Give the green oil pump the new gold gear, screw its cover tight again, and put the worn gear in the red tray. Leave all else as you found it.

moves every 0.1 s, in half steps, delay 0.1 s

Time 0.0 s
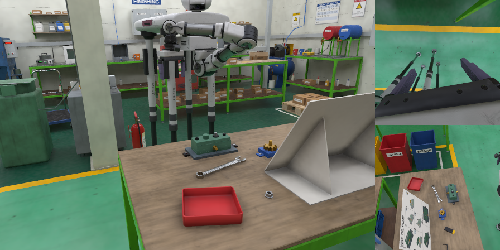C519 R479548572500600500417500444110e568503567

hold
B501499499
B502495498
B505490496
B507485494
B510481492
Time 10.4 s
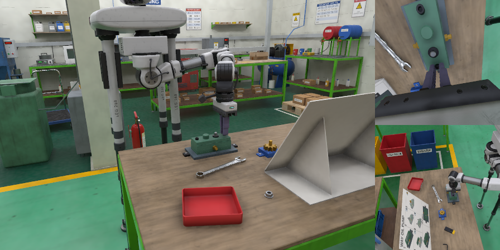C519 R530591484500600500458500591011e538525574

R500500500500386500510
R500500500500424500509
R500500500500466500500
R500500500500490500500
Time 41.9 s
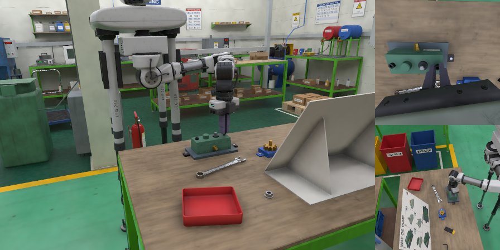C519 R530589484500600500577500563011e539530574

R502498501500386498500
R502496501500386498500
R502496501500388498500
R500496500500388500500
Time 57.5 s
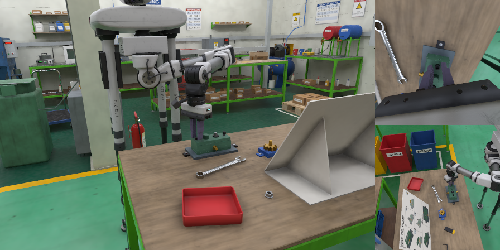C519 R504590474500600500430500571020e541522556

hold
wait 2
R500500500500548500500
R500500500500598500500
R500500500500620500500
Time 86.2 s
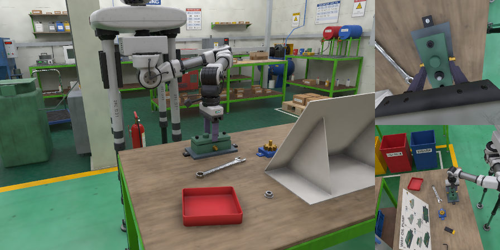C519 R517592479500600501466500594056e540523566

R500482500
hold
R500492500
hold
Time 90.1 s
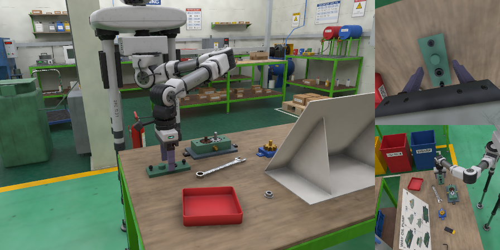C519 R478600443500600500466500594072e533523512

R517420516
R536430534500500500460e514472556
R560456559500500500460
R580482581500500500460
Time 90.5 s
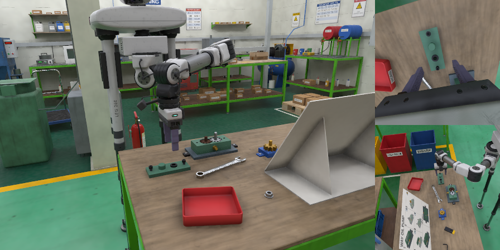C519 R483584448500600500466501594072e534516520

R589498591
R590500593502500500500
R589500589502500500469e509512624
R583504582
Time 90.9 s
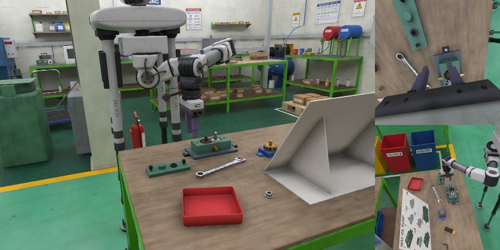C519 R502583466500600499466501594038e539515545

R559524559
R533542533
R514546513
R505536505
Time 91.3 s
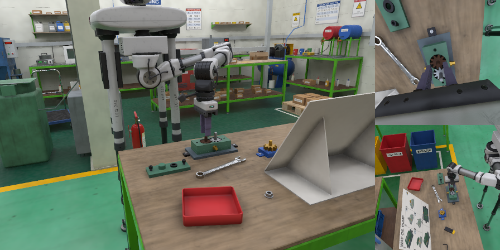C519 R512589477500600500466500594028e539519563

R500522500
R498510499500500500472
R500504500
hold
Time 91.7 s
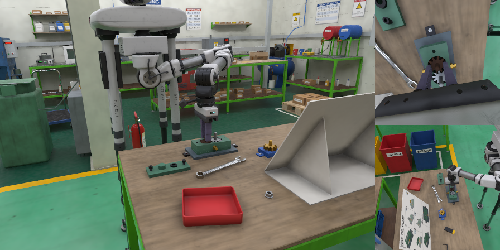C519 R512593477500600500466500594028e540521563

R500500500
hold
hold
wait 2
R500484500
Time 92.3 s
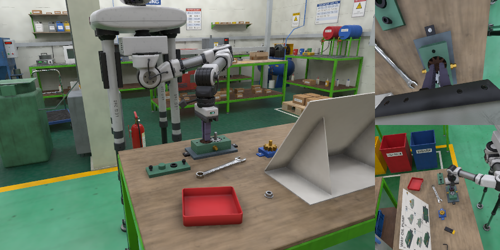C519 R513593477500600500466500594011e540521563

R500466500
R500448500
R500440498
R498436490
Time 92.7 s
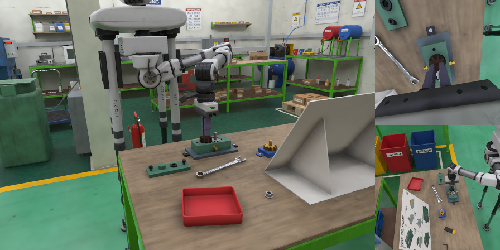C519 R513587477500600500466500594011e539518564

R498440478
R497458449
R496476420e505496416
R496492396
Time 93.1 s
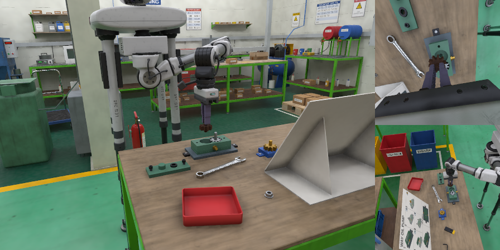C519 R512575472500600500466500594011e538513559

R495498384500500500500
R494498378
R493498376
R495500375
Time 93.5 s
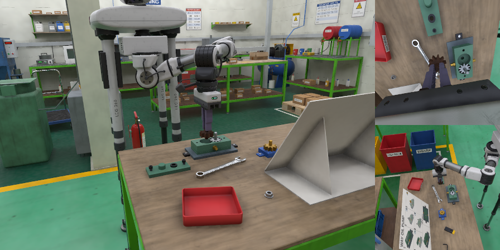C519 R511574449500600501466499594011e537514535

R495500375
R495500377
R495498377
R495498377
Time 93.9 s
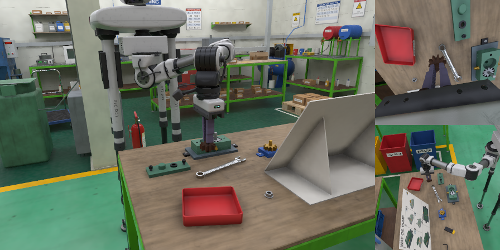C519 R510575423500600501466499594011e530516511

R495502382
R496516396
R497528414
R499542440
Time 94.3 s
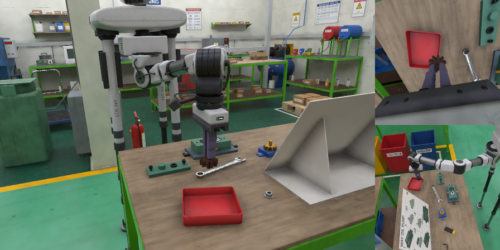C519 R509576399500600501466499594011e516521488

R500550461
R503548481
R502540491
R501520498
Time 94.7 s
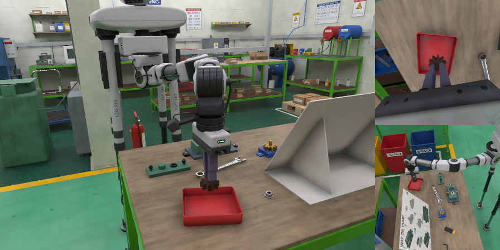C519 R508586389500600501466499594011e508528480

R500506500
hold
hold
R500512500
R498524500
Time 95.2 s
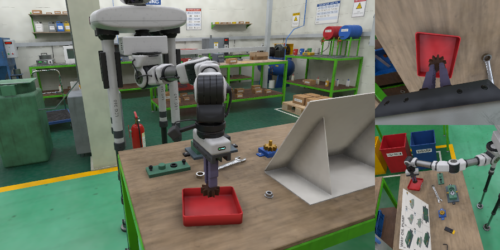C519 R509588389500600500466500594011e508529479

R498530500
R500528500
R500522500
R500516500
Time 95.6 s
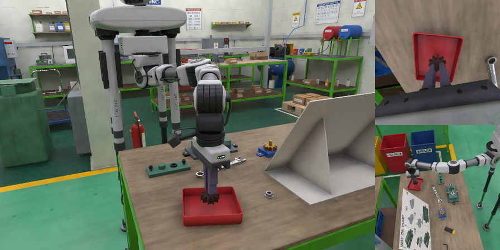C519 R508594389500600500466500594011e508532479

R500508500498500500500
R500506502498500500517
hold
R500500500
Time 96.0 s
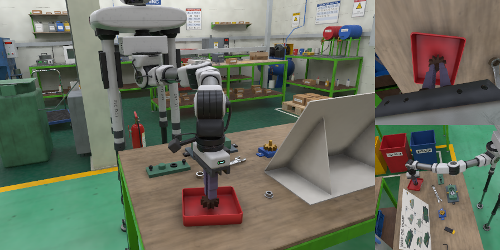C519 R508597389500600499466500594011e509533480

hold
hold
hold
hold
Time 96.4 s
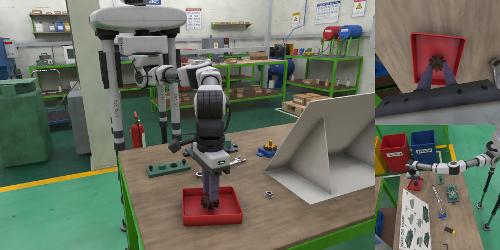C519 R508597389500600499466501594028e509533480

hold
R500486500
R500466502
R503442505
R510432514
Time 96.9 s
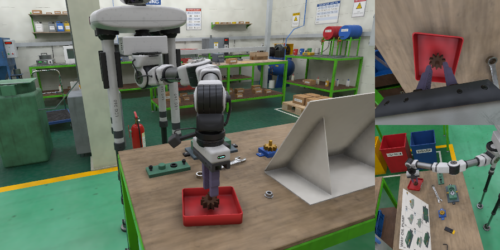C519 R508592389500600499466501594028e509532480

R530444538500496500500
R552466567502492500500
R570486587502490501500
R576496596500490502500e576490596
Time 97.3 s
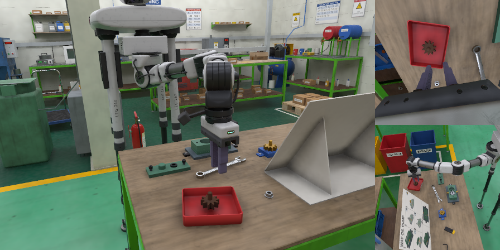C519 R516582399501600500463500593028e516525488

R577500600500488500500e571496600
R577502600500488500500e560494598
R577502600500490502500
R577502600500490502500
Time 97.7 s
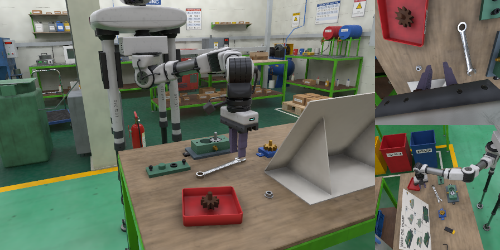C519 R532582420501600499455501589028e531523508

R577500600502488501500
R577500598502488500500
R577500598502490500500
R577500598500490500500
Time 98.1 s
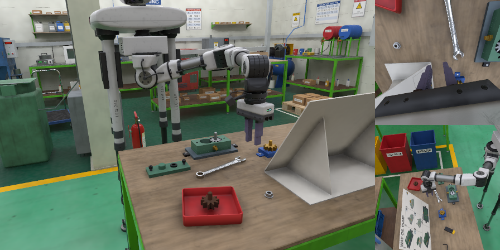C519 R548582441500600500448501586028e538521529

R577500598500490502500
R576502596500488500500
R565508585502490500500
R553516569502492500500
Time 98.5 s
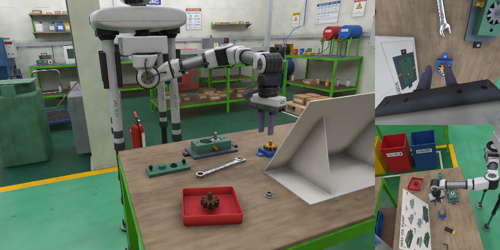C519 R564582461500600499442501581028e540520547

R536524544
R521526526500498500500
R506518509
hold
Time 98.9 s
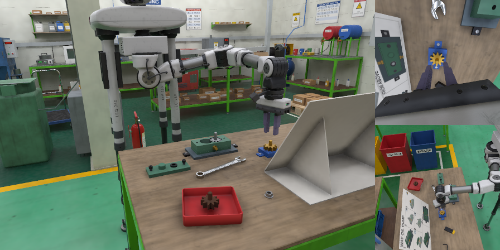C519 R571587469500600500440500580028e541522555

R500500500
hold
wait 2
R499518496
R501536496
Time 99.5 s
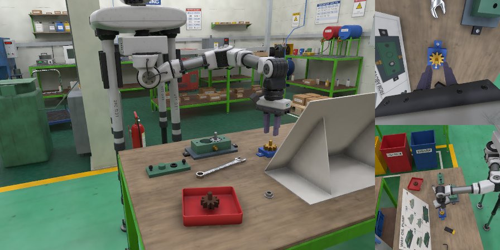C519 R571587470500600500440500580028e541523555

R501544496
R501538498
R500524500
R500512502500500500472
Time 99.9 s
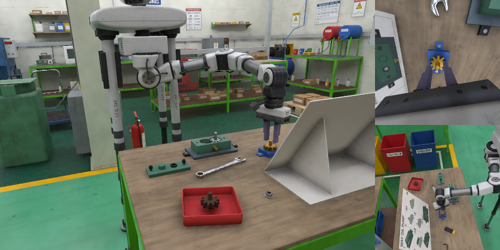C519 R571595469500600500439500580028e542526554

hold
hold
hold
hold
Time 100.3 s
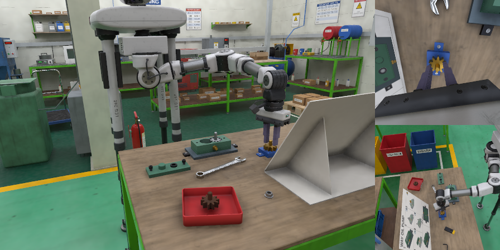C519 R571596469500600500439500580021e542527554

hold
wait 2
R500484500
R500464500
R498440500e496478501
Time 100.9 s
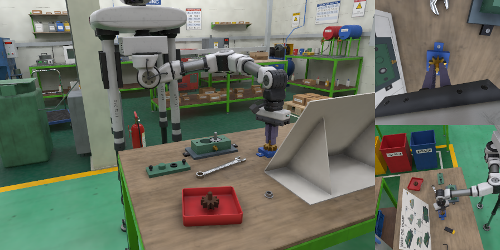C519 R571596469500600500440500580011e542527554

R492424500
R476420502500502500500
R454428506500506500500
R420454510500512500500
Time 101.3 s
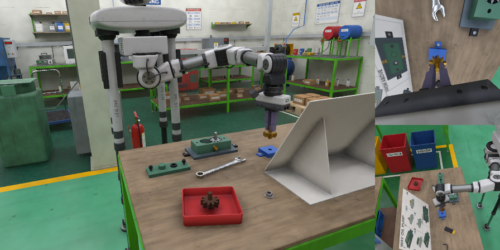C519 R569581469500600500440500580011e540520555

R394476515502516500500
R381492518502520501500
R377498519500520502500
R374500518500518502500
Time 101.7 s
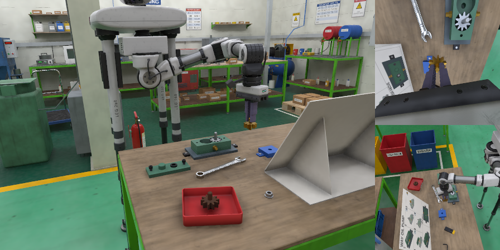C519 R549575472501600500449500586011e538514562

R374500516500518502500e495492514
R380506516500520502500
R390516516500518502500
R422538510500512502500
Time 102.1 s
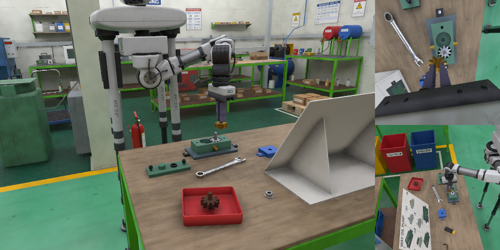C519 R523575476501600500461500592011e536511565

R458558505
R484560502
R494544501
R498522499
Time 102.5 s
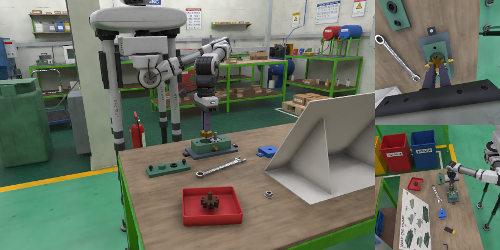C519 R512585477500600501466499594011e538514563

hold
R502500500
hold
hold
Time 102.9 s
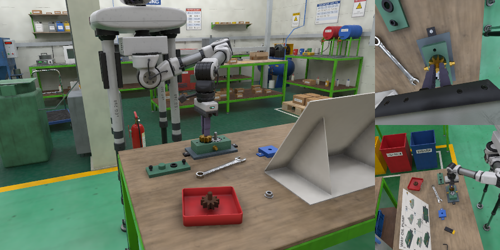C519 R512588477500600500466500594011e538515563

hold
R500504500500502500500
R500510502
R500514502500502498500
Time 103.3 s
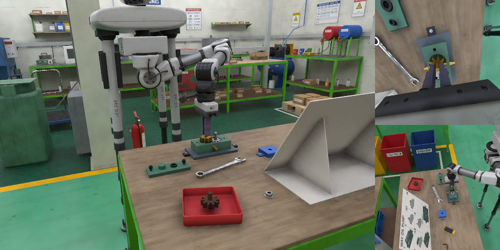C519 R512589477500600500467500594011e538516563

R500518502
R500518500
R500516500
R500510500
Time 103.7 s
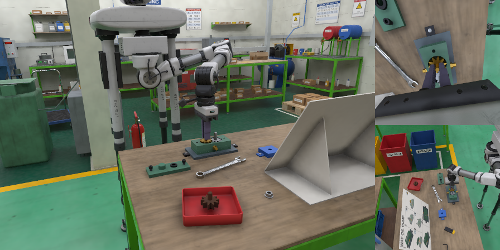C519 R512593477501600500467500594011e539517563

hold
hold
R500502500500500500513
hold
hold
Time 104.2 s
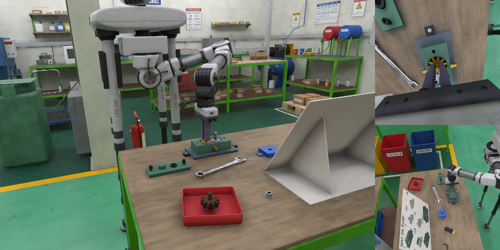C519 R512594477501600500467500594011e539518562

hold
hold
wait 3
R500482500
R498464499
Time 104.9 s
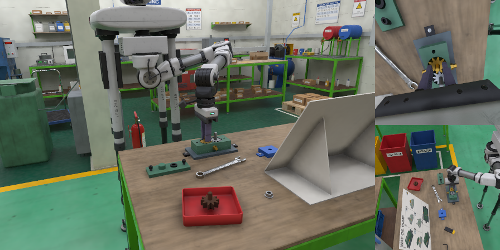C519 R512594477501600500467500594024e539518562

R486452487
R470450471500500500540e499482465
R444468442500500500540
R422488421500500500540
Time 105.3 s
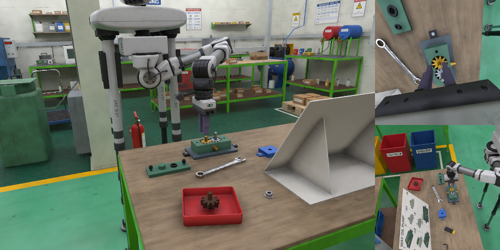C519 R509585475501600500467500594024e538514560

R409500410500500502540
R409500410500498500540
R414504415498498500536
R420510421498500500500
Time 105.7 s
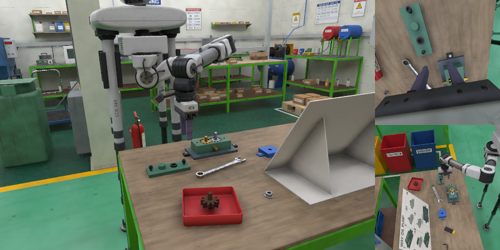C519 R492583457500600501467500594053e536511534

R439528439
R460542458
R480548480
R494542493e502528485
